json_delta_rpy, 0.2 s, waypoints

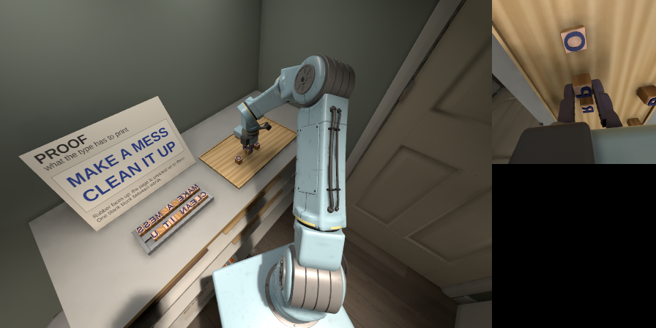R 581 -45 50, -1 0 -100, 86 50 -1, 25. Head -18 49. Camera 14 160 645, 63 -21 -75, -31 -95 0

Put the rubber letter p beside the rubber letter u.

{"arm": {"position": {"x": -5.8, "y": 8.2, "z": 22.0}, "grip": 0.00}}
